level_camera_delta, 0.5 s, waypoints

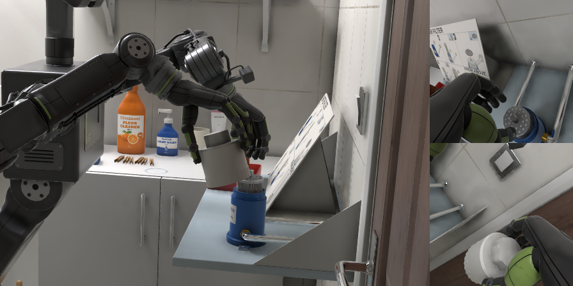R 20 249 1156, 31 94 -15, 94 -27 22, 70, tips 17 6 124, 21 91 125, 4 91 125, -13 85 122, -27 86 109. L 89 306 1387, 9 99 -11, -74 -1 -68, 41, tips 15 -19 124, 22 -76 125, 3 -74 125, -13 -71 122, -28 -73 111. Base. Camera 498, 1 20 98, 100 -5 0

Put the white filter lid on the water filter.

R528499595502477516485t501542491i499472498m501485498r500500500l500500500 L479471609494492493531t500515500i499485500m500484500r500480499l501480498 B500500500
